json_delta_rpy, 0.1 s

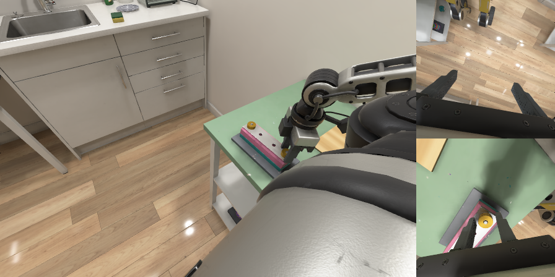R 185 -429 71, 0 0 -100, -67 74 0, 39. L 352 197 362, 0 0 -100, 0 100 0, 110. Base. Head -42 49. Camera 98 -52 490, 49 -44 -75, -67 -74 0

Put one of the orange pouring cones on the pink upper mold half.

{"right": {"position": {"x": 0.0, "y": 0.0, "z": 8.0}}}
